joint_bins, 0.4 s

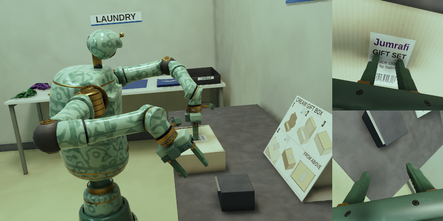R joints 102 104 -94 123 96 -69 -33, 418 -484 182, 57 0 -82, 80 -26 55, 71. L joints 108 8 -112 87 127 -83 98, 471 4 101, -1 -1 -100, 0 -100 1, 33. Torso joints 335. Base. Camera 350 -1406 638, 0 96 -27, 100 -2 -8

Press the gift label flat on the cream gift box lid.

128 127 128 128 128 128 128 165 126 128 127 128 125 130 127 77 128 128 128 128
